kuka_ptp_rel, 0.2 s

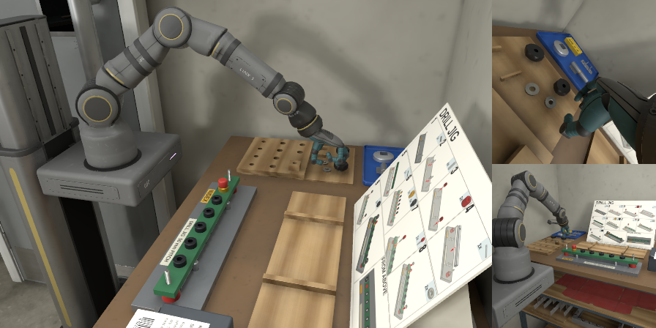R joints -26 45 -21 85 34 17 -22, 621 120 36, 0 0 -100, 99 14 0, 18, tips 13 18 91, 14 61 91, 6 37 63. Torso joints 520. Base. Camera 666 -793 534, -25 84 -48, 96 26 -4

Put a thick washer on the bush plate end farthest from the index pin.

PTP_REL {A1 7.79, A2 -0.94, A3 9.17, A4 -0.86, A5 0.10, A6 1.06, A7 -11.20}
GRIP(18.6)
